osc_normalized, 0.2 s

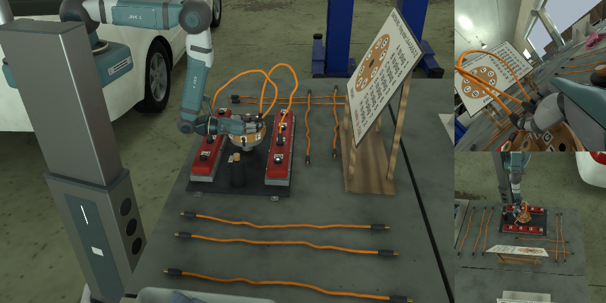R 254 -469 985, 81 -55 -18, -55 -83 5, 14, tips 15 26 125, 15 67 125, 6 43 74. Base. Camera -868 -917 1660, 75 38 -55, 41 -91 -7

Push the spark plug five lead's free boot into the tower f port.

[-0.014, -0.001, 0.006, 0.081, 0.079, 0.001, 0.70, 0.000, 0.000, 0.000, 0.000, 0.000, 0.000, 0.000, 0.000, 0.000, 0.000, 0.000, 0.000]
